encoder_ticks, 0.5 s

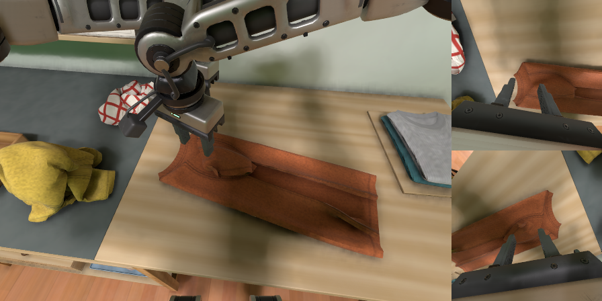R joints 107 1 -109 94 -80 73 -59, 390 57 934, 11 -5 -99, 53 85 2, 46. L joints 97 13 -108 66 -75 81 23, 527 76 914, -6 3 -100, -45 -89 0, 46. Torso joints 396. Base. Head 0 52. Camera 115 0 1262, 62 0 -79, 0 -100 0
3266,2056,806,3116,1140,2881,1380,46,3149,2199,816,2793,1194,2975,2309,46,396,0,0,2048,2047,2639

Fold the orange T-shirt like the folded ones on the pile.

3176,1888,782,2925,1098,2867,1263,46,3102,2184,800,2756,1185,2943,2370,46,396,0,0,2048,2046,2638
